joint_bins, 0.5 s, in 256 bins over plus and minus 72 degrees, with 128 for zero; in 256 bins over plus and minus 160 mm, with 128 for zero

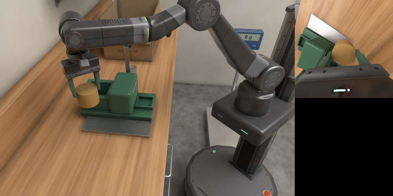R joints 19 56 31 0 93 -103, 689 -291 189, 0 1 -100, 99 -11 0, 74. Torso joints 479. Camera 908 359 662, -47 -63 -62, -80 60 -1

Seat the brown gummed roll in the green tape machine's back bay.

143 123 137 128 123 103 159 128
